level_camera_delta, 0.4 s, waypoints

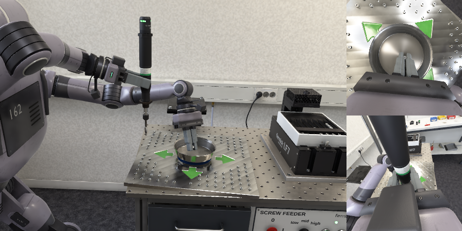R -80 237 895, 93 32 20, 21 -2 -98, 33. L 81 480 937, 18 90 -40, -91 0 -41, 7. Camera 526, 1 36 93, 100 -3 0

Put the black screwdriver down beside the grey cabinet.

R499498500500500499490 L500493500500500500523
